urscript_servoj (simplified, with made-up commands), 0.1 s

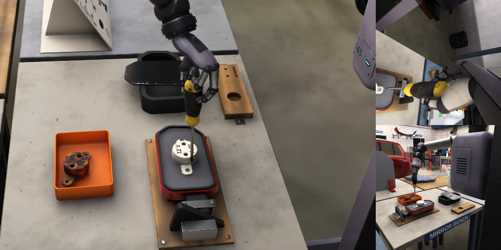R joints 111 33 66 91 148 66 74, 456 13 259, 19 22 -96, -76 65 0, 25, tips 17 18 105, 20 56 105, 4 54 104, -8 36 47. Torso joints 810. Base. Camera 665 870 969, -17 -73 -67, -98 18 6
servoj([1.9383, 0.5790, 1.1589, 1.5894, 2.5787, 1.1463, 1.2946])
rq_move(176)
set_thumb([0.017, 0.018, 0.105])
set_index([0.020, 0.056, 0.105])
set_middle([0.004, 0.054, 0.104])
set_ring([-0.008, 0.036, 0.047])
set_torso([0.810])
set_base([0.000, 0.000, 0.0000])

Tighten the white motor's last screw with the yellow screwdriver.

servoj([1.8484, 0.3860, 1.2430, 1.2708, 2.5580, 1.6664, 0.7762])
rq_move(223)
set_thumb([0.014, 0.048, 0.094])
set_index([0.018, 0.041, 0.100])
set_middle([0.004, 0.044, 0.101])
set_base([0.000, 0.000, -0.0001])
